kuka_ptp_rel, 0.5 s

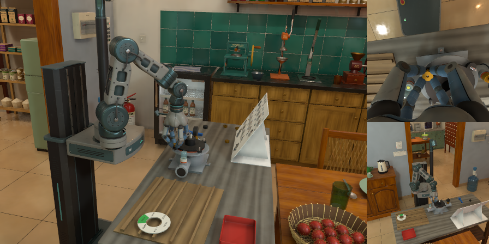R joints 53 -99 5 129 0 46 3, 362 74 118, 0 0 -100, 73 68 0, 21, tips 0 -20 156, 19 0 156, 0 20 156, -20 0 156. Torso joints 581. Base. Camera 815 -1187 705, -30 89 -34, 94 33 3

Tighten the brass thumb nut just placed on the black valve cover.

PTP_REL {A1 4.32, A2 -4.09, A3 2.38, A4 -3.07, A5 0.32, A6 0.75, A7 63.39}
GRIP(5.9)
